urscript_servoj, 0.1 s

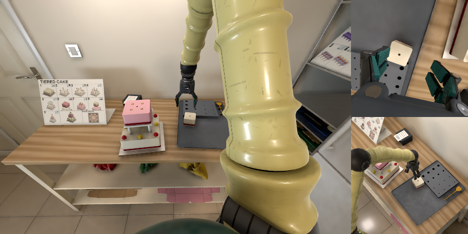R joints 151 11 -28 108 7 -42 8, 635 -528 166, 0 0 -100, 68 73 0, 90. Torso joints 555. Base. Head -37 38. Camera 118 -53 615, 62 -48 -62, -61 -80 0
servoj([2.6346, 0.1884, -0.4825, 1.8801, 0.1257, -0.7335, 0.1469])
rq_move(50)
set_torso([0.555])
set_base([0.000, 0.000, 0.0000])
set_head([-0.6512, 0.6681])

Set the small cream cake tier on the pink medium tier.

servoj([2.5859, 0.2466, -0.4972, 1.8694, 0.1169, -0.6679, 0.1218])
set_base([0.000, 0.000, 0.0003])
set_head([-0.6491, 0.6681])
